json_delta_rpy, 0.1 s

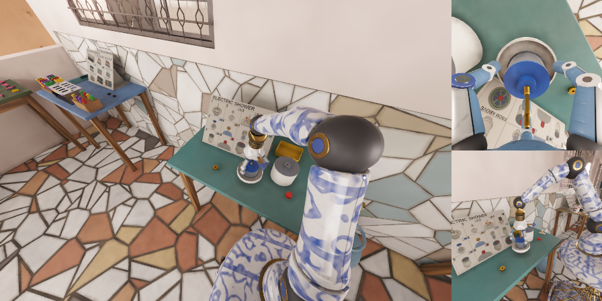R 467 203 923, -1 0 -100, -9 100 0, 96, tips 0 -56 147, 49 28 147, -48 27 146. Base. Camera 14 177 1527, 63 22 -75, 33 -94 0

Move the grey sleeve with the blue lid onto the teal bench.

{"arm": {"position": {"x": 0.3, "y": 0.1, "z": -2.0}}}
